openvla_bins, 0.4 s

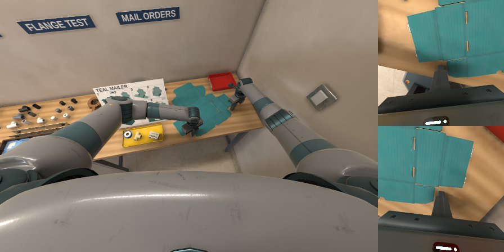R 337 -133 988, 0 45 89, 83 -50 25, 0. L 22 59 890, 0 45 89, 83 -50 25, 0. Base. Head 1 63. Camera 831, 0 -46 -89

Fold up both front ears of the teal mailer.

118 133 123 128 128 128 1 138 121 129 127 127 128 0 128 128 128 128 128
